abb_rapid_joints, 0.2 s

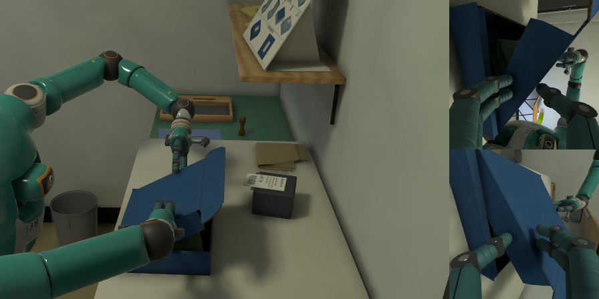R joints 82 79 -67 102 151 -51 -75, 480 -119 126, -1 88 -47, -1 47 88, 33, tips 0 -26 145, 12 25 147, -12 25 147. L joints 93 83 -86 102 -12 49 -93, 480 140 118, 0 -91 -42, -2 -42 91, 33, tips 0 26 145, 12 -24 147, -12 -24 146. Torso joints 448. Base. Camera 594 -1054 765, 1 90 -43, 100 1 4
T_ROB_R: MoveAbsJ [82.3,79.3,-66.6,102.1,151.3,-51.0,-75.3], vmax, fine, tool0;
T_ROB_R: g_MoveTo 33.3;
T_ROB_R: Set_thumb [0.0,-25.8,145.0];
T_ROB_R: Set_index [11.5,24.7,146.8];
T_ROB_R: Set_middle [-11.5,24.5,146.6];
T_ROB_L: MoveAbsJ [93.0,83.3,-86.0,101.5,-12.1,48.8,-92.8], vmax, fine, tool0;
T_ROB_L: g_MoveTo 33.1;
T_ROB_L: Set_thumb [0.0,26.0,145.5];
T_ROB_L: Set_index [11.5,-24.3,146.7];
T_ROB_L: Set_middle [-11.5,-24.1,146.3];
Set_torso [448.2];
Set_base [0.0,0.0,0.0];

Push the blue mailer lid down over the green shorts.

T_ROB_R: MoveAbsJ [80.2,78.2,-64.7,101.5,149.8,-51.0,-74.2], vmax, fine, tool0;
T_ROB_R: g_MoveTo 33.5;
T_ROB_R: Set_thumb [0.0,-25.8,146.0];
T_ROB_R: Set_index [11.5,24.8,146.7];
T_ROB_R: Set_middle [-11.5,23.5,146.9];
T_ROB_L: MoveAbsJ [92.4,82.4,-86.2,100.6,-11.9,48.8,-93.2], vmax, fine, tool0;
T_ROB_L: g_MoveTo 33.0;
T_ROB_L: Set_thumb [0.0,25.2,145.4];
T_ROB_L: Set_index [11.5,-24.6,146.8];
T_ROB_L: Set_middle [-11.5,-25.1,147.3];
